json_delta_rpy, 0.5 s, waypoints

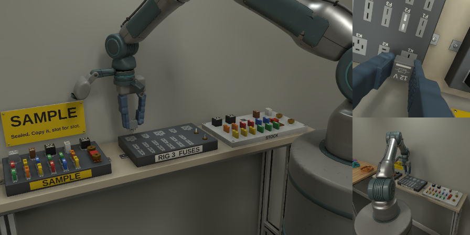R 679 203 69, -1 -1 -100, 19 98 -1, 26. Base. Camera -322 745 489, 76 -56 -34, -59 -80 -2

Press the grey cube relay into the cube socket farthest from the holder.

{"arm": {"position": {"x": 1.8, "y": 7.9, "z": -19.9}, "rotation": {"roll": 0.6, "pitch": -0.3, "yaw": 0.1}, "grip": 0.00}, "base": {"forward": -0.3, "left": 0.7, "turn_left": 0.0}}
